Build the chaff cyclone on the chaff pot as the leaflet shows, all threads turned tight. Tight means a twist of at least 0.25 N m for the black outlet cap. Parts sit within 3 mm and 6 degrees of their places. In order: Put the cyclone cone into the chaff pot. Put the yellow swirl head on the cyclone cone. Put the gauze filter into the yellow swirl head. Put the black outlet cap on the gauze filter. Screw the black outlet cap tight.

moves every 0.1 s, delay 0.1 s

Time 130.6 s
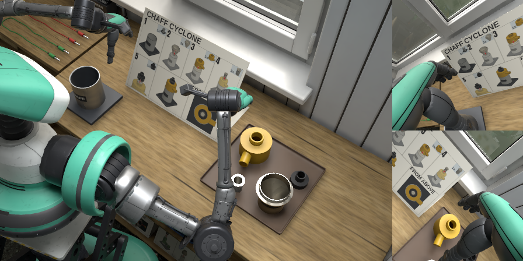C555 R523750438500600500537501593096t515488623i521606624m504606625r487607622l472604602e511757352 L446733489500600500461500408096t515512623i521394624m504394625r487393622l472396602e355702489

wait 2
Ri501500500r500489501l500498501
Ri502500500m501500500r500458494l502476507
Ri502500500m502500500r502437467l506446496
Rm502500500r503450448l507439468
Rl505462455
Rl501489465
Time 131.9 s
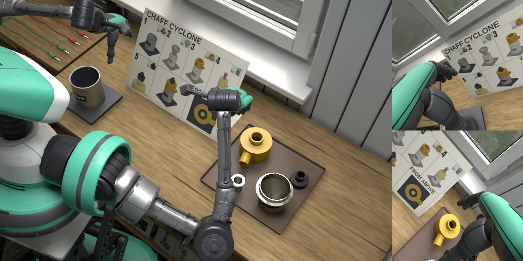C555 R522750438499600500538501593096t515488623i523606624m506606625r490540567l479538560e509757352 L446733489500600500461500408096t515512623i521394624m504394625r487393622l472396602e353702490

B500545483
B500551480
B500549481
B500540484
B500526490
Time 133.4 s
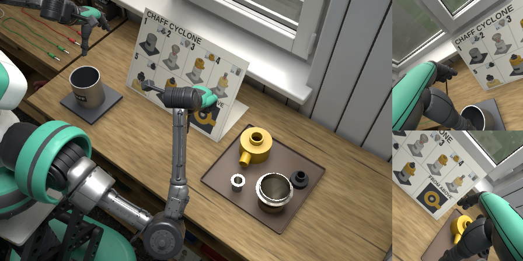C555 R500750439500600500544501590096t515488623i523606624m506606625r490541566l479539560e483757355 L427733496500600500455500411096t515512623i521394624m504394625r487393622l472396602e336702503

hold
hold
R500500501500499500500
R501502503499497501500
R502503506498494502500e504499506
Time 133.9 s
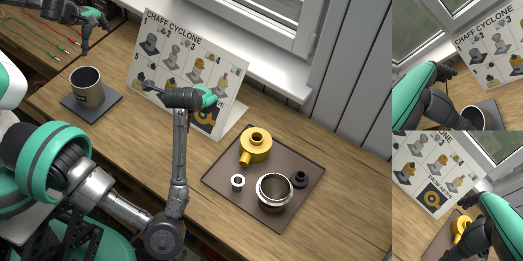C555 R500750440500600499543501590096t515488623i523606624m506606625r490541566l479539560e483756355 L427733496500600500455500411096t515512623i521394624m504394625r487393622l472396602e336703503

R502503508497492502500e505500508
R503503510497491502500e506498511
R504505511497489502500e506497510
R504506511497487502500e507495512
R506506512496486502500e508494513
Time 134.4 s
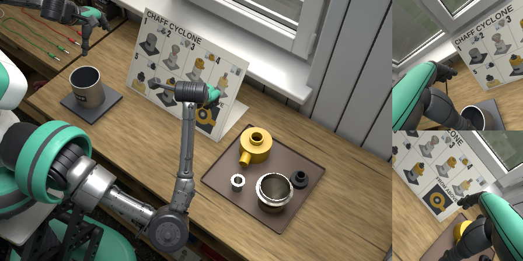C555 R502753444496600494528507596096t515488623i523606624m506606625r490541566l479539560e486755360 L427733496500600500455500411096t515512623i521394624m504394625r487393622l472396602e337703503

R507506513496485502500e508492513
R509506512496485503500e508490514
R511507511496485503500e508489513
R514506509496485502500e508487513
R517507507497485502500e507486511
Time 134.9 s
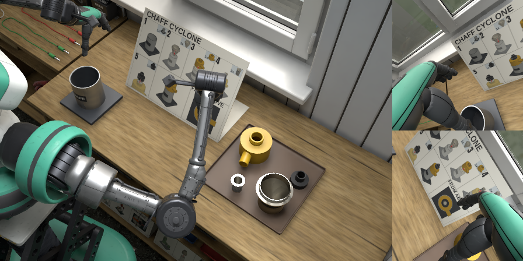C555 R506756450494599484502516599096t515488623i523606624m506606625r490541566l479539560e491749367 L427733496500600500455500411096t515512623i521394624m504394625r487393622l472396602e337703503

R520505504497485502500e506485510
R523506500498486502500e505484507
R526505496499488501500e505483506
R529505492499490501500e504481503
R531503488500492501500e503481501
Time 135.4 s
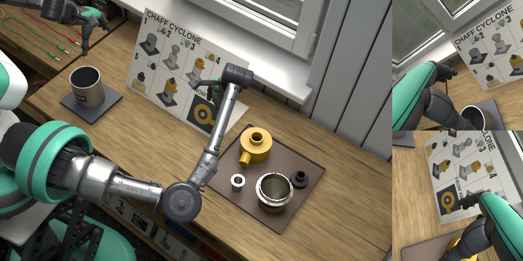C555 R518759450496598479478520595096t515488623i523606624m506606625r490541566l479539560e493740371 L427734496500600500455500411096t515512623i521394624m504394625r487393622l472396602e337703503

R533503482501493501500e501482497
R534503477503494501500e501484496
R536502473503496500500e500486495
R535502470504498500500e499488493
R533503467505499500500e499488491
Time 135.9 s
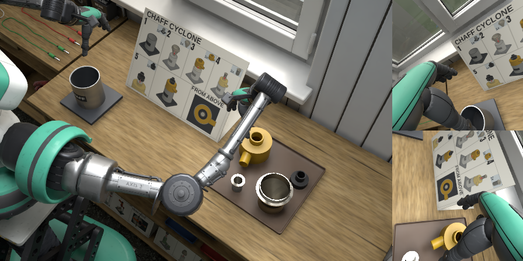C555 R535761439496598481468517593096t515488623i523606624m506606625r490541566l479539560e493733369 L427733496500600500455500411096t515512623i521394624m504394625r487393622l472396602e336703503

R532503465505500499500e499490491
R529504464505500499500e499493491
R526504464505501499500e498495491
R523505465506501499500e498496491
R520505466505502498500e497497491
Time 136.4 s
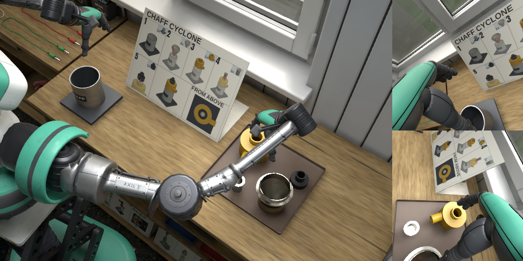C555 R550763422496599490468508594096t515488623i523606624m506606625r490541566l479539560e492729365 L427733496500600500455500411096t515512623i521394624m504394625r487393622l472396602e336702503

R517505469505502498500e497499492
R514505472504502498500e498499493
R511504477504502498500
R508504481
R506503486502501499500
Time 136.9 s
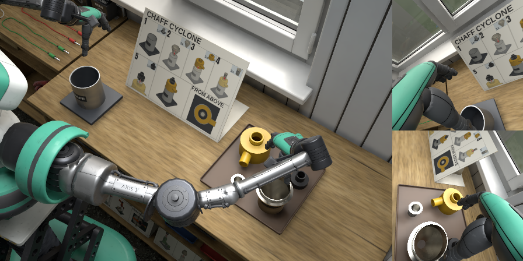C555 R558765408499600499471501596096t515488623i523606624m506606625r490541566l479539560e491728361 L427733496500600500455500411096t515512623i521394624m504394625r487393622l472396602e336702503

R503502491
hold
R500500499
hold
hold
hold
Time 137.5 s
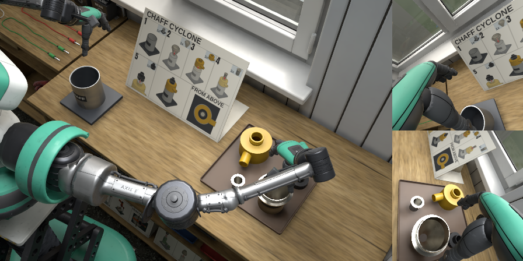C555 R559766405500600500472500596096t515488623i523606624m506606625r490541566l479539560e491728361 L427733496500600500455500411096t515512623i521394624m504394625r487393622l472396602e336702503

hold
R500499500
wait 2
R499501500t500501500m500499500 L498499500
R499508500 L491499504
R498516500 L481499509
R497524500 L468500515
R496529501t501500500 L458500520
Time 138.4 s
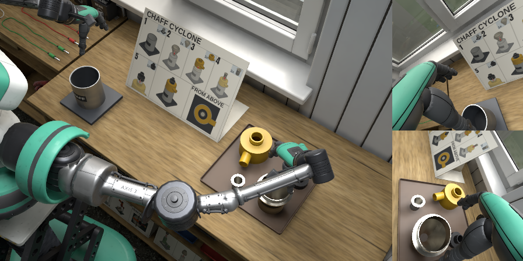C555 R559771405500600500472500596096t515489623i523606624m506606625r490541566l479539560e490728359 L423733499500600500455500411096t515512623i521394624m504394625r487393622l472396602e329704504

R497531501 L452500523e448509503
R498531500t500499500 L450500524
R499528499500501499500t499500500 L449499524
R500524500 L450500525
R500518500 L450500525
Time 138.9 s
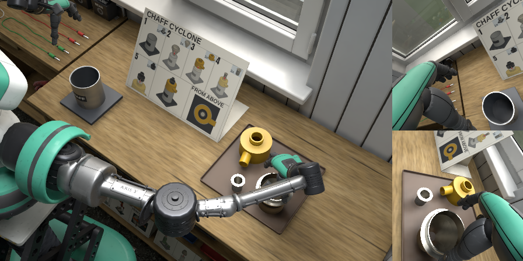C555 R558786405500600500472500596096t515489623i523606624m506605625r490541566l479539560e490729358 L398733511501600500455501411096t515512623i521394624m504394625r487393622l472396602e303710504

R500514501 L449500524
R500508500 L449499524e454511480
L450500524
L452500523
L455500521
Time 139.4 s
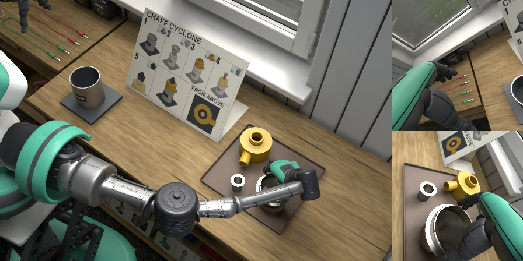C555 R558791405500600500472500596096t515489623i523606624m506605625r490541566l479539560e490730358 L373733523500600500455500411096t515512623i521394624m504394625r487393622l472396602e280718494

L465500517
L476500512
L489500506
L496499502
hold
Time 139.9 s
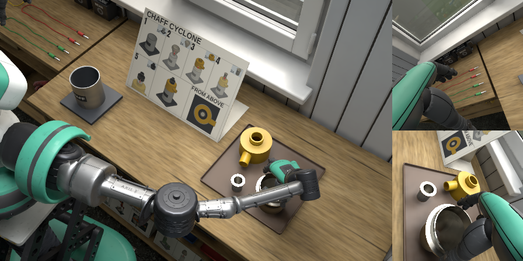C555 R558791405500600500472500596096t515489623i523606624m506605625r490541566l479539560e490730358 L360733530500600500455500411096t515512623i521394624m504394625r487393622l472396602e273721489

hold
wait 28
Rt500509501i500493501m500496500
Ri500487501m500490500
Rt500508501i501493501m500488500
Rt500505501i500499500m500499500
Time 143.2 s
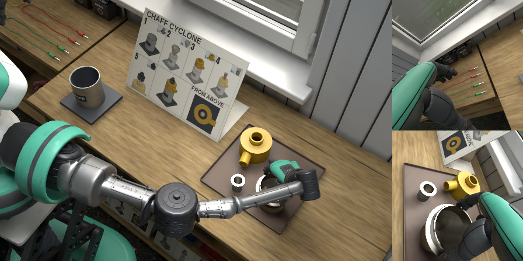C555 R558791405500600500472500596088t515495624i523598625m506599625r490541566l479539560e490730358 L360733530500600500455500411096t515512623i521394624m504394625r487393622l472396602e273721489

Rt501522502i500492502m500495501r500500498l500500498
Rt501537500i499484502m500488500r500500497l500500497
R500499500t502543497i499479502m500481499r500500497l501500497
R500498501t502541497i498478502r500500497l501501497
R499493501t502541496i498477501m500480499r500500497
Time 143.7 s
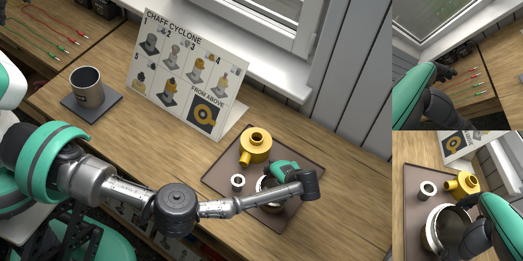C555 R558791405500600500472500596085t515499625i524598625m506599625r490540563l479539557e490730358 L360733530500600500455500411096t515512623i521394624m504394625r487393622l472396602e273721489

R499482501r500500497l500500498 L500500500
R499468500r500500497l500500498
R499452499
R494442502r500501497l500501498
R482442510
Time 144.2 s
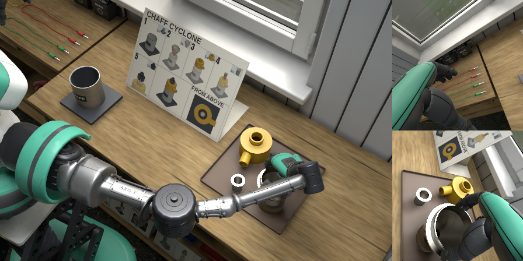C555 R558776405501600500472500596084t515499625i524598625m506599625r490540559l479540554e489727356 L360733530500600500455500411096t515512623i521394624m504394625r487393622l472396602e273721489

R468452520
R455471530t503541496r499501498l500501499
R446486537e484491475
R442496539
R441496540
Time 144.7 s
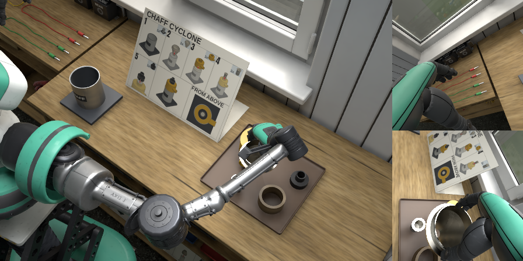C555 R538760418501600499472501596084t515499625i524598625m506599625r490542556l478541552e482722345 L360733530500600500455500411096t515512623i521394624m504394625r487393622l472396602e273721489

R441496539
R441496540
R442497540500501501500
R442497540
R442496540
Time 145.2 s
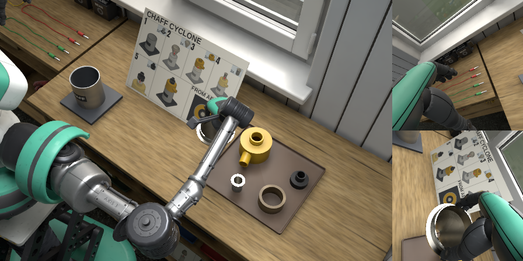C555 R509758438501600499473501596084t515499625i524598625m506599625r490542556l478541552e480720343 L360733530500600500455500411096t515512623i521394624m504394625r487393622l472396602e273721489

R442495539
R442496539
R442496539
R442497540501501500500
R442497540
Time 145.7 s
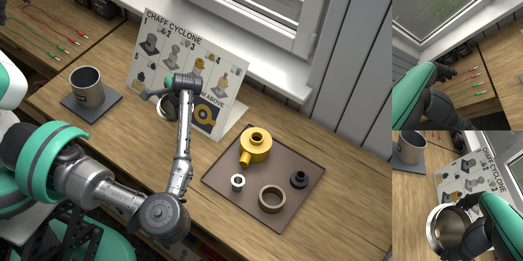C555 R479756458501600499473501596084t515499625i524598625m506599625r490542556l478541552e489725356 L360733530500600500455500411096t515512623i521394624m504394625r487393622l472396602e273721489

R442498539e521525556
R442498539
R441499539
R441500539500501501500
R442500540
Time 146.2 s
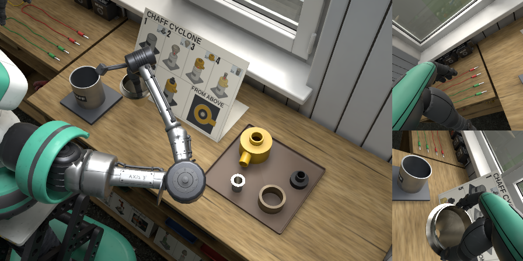C555 R450756478501600499474501597084t515499625i524598625m506599625r490542556l478541552e495737390 L360733530500600500455500411096t515512623i521394624m504394625r487393622l472396602e273721489

R442500540e487507573
R441501539e480502570
R442501538e475499564
R445502536501501500500
R452501532
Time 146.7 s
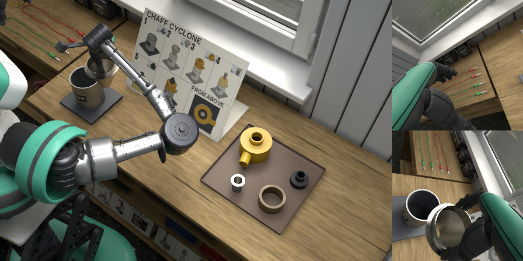C555 R421756498500600499475501597084t515499625i524598625m506599625r490542556l478541552e485738424 L360733530500600500455500411096t515512623i521394624m504394625r487393622l472396602e273720489

R464502524
R478501515
R491500506
R498499501i497476501r500501499l500500499
hold
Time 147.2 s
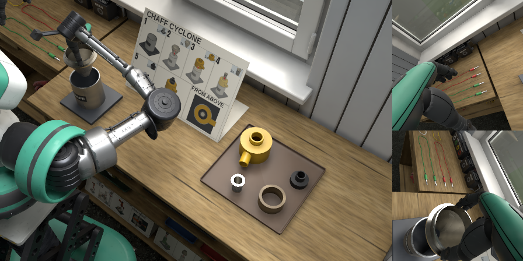C555 R407757507501600500475500597084t515499625i524598625m506599625r490542556l478541551e477738435 L360733530500600500455500411096t515512623i521394624m504394625r487393622l472396602e273720489

hold
hold
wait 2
R501500499
hold
hold
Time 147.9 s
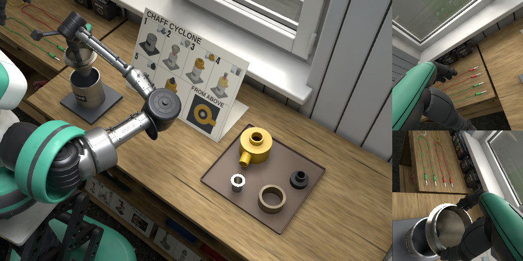C555 R408757506500600500475500597084t515499625i523598625m506599625r490543555l478542551e478738434 L360733530500600500455500411096t515512623i521394624m504394625r487393622l472396602e273720489

hold
R498508498
R496518496
R496526495
R497528496
R499530498
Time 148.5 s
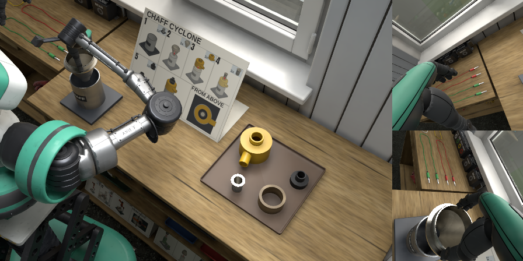C555 R406765505500600500475500597084t515499625i523598625m506599626r490543555l478542551e478743433 L360733530500600500455500411096t515512623i521394624m504394625r487393622l472396602e273720489

R500529499e503511494
R500524500e502508495
R500519500e501507496
R500513500
R500511499
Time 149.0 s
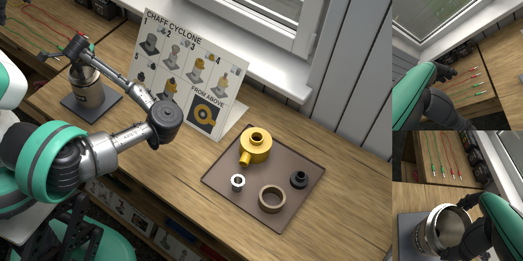C555 R406778505500600500475500597084t515499625i523598625m506599626r490543555l478542551e479747430 L360733530500600500455500411096t515512623i521394624m504394625r487393622l472396602e273721489

R500506499
hold
R500500500
hold
Rt501540496m501480499
Rt500521501i499488502m501490500
Rt500501500i500500501m500500501
Rt500499500i500501500m500501500
Rt500499500i500501500m500502500
Rt500499501i500501500m500502500
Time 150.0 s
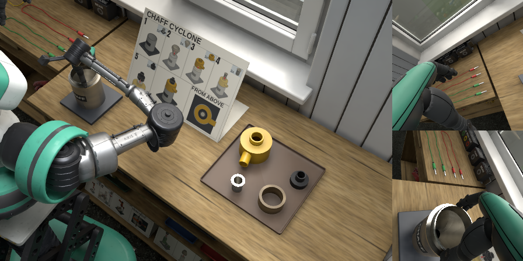C555 R406780505500600500475500597089t515496624i523600625m506601626r490543555l478542551e479748430 L360733530500600500455500411096t515512623i521394624m504394625r487393622l472396602e273721489

Rt500499501i500502500m500502500
R500500500t500493499i500506499m500505500r500499504l500499503
Ri500505499
Rr500498507l501498506
Rr500499504l501499503
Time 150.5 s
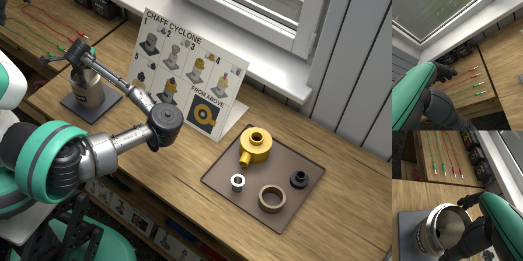C555 R406780505500600500475500597096t515489623i523606624m506606626r490541560l478540554e479748430 L360733530500600500455500411096t515512623i521394624m504394625r487393622l472396602e273721489

hold
Rt500499500r500500502l500500502
Rr500499503
Rr500500502
R500494499r500500502l501500502
R500484499
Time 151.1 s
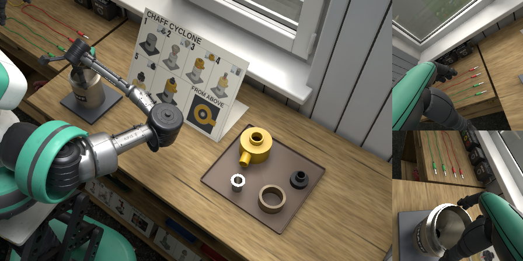C555 R406779505500600500475500597096t515488623i523606624m506606626r490540565l478539558e479748430 L360733530500600500455500411096t515512623i521394624m504394625r487393622l472396602e273721489

R505471497
R514461492500502500500
R530465484500503500500m501500500
R546482476500505500500
R557497471499506500500e530495447
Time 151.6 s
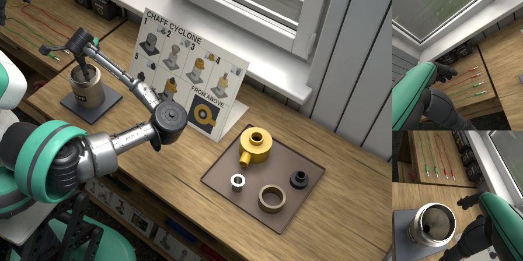C555 R417765499500600501479499598096t515488623i523605624m506606626r490540566l479539559e485743423 L360733530500600500455500411096t515512623i521394624m504394625r487393622l472396602e273721489

R560504469499506500500e528495439
R560504469500506500500e522494435
R559505469500506500500e516493433
R559504469499506500500e510488433
R560505469499506500500
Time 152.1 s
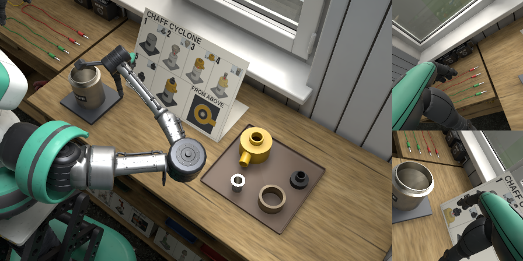C555 R447767484500600501490499599096t515488623i523605624m507606626r490540566l479539559e495739390 L360733530500600500455500411096t515512623i521394624m504394625r487393622l472396602e273721489

R560504470499506500500
R559504470499506500500
R559504470500507500500
R559504470500507499500
R559504470500506499500
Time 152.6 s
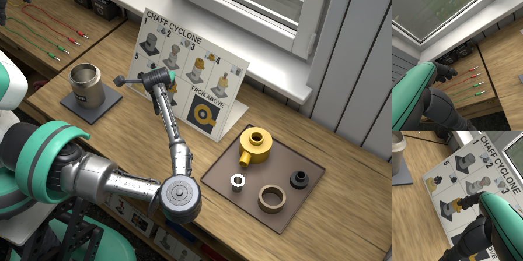C555 R477770468500600500501500600096t515488623i523605624m507606626r490540566l479539559e491729361 L360733530500600500455500411096t515512623i521394624m504394625r487393622l472396602e273721489

R559504471500506500500
R560505472500506500500
R561506474499506500500
R561507476499506500500
R562508479500507500500
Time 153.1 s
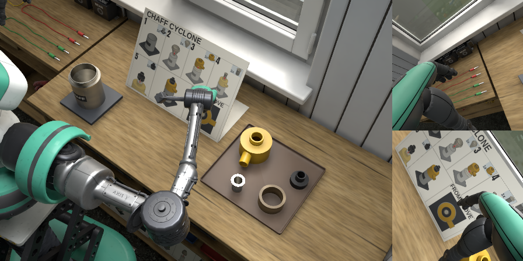C555 R507772455500600500511500599096t515488623i523605624m507606626r490540566l479539559e485722349 L360733530500600500455500411096t515512623i521394624m504394625r487393622l472396602e273721489

R563510483500507500500
R563512488500506500500
R561514494500505500500
R558515501500505499500
R548514505500505499500
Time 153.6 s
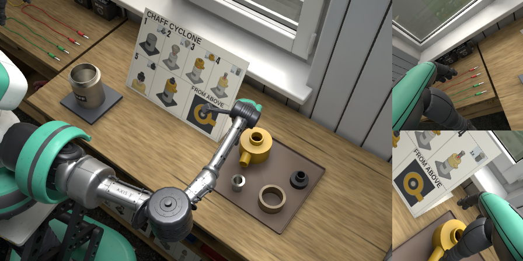C555 R538779450499600500521500598096t515488623i523605624m507606626r490540566l479539559e489727356 L360733530500600500455500411096t515512623i521394624m504394625r487393622l472396602e273721489

R534511506
R519506505500502499500
R508502503
hold
hold
